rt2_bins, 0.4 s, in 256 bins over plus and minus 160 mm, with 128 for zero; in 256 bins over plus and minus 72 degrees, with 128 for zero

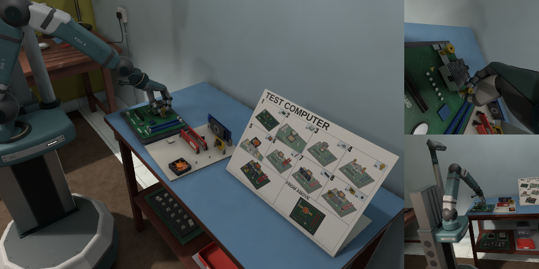R 246 523 66, 35 4 -94, -10 99 0, 13, tips 15 34 124, 21 62 125, 4 62 125. Base. Camera 1206 -12 735, -64 49 -59, 61 79 0

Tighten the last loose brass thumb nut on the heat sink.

0 129 128 128 127 136 119 255 129 137 122 128 123 126 128 124 126 128 128 128
